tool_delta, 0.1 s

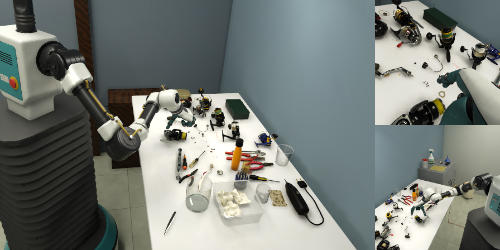R 22 797 1279, -18 96 22, 88 6 47, 96, tips 15 -12 123, 24 106 124, 6 107 125, -10 40 66, -21 39 59. Camera 877, 4 53 85, 100 -8 0

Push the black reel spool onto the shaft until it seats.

R506494503494490529500t500501500i500499500m500500500r500500500l500500500
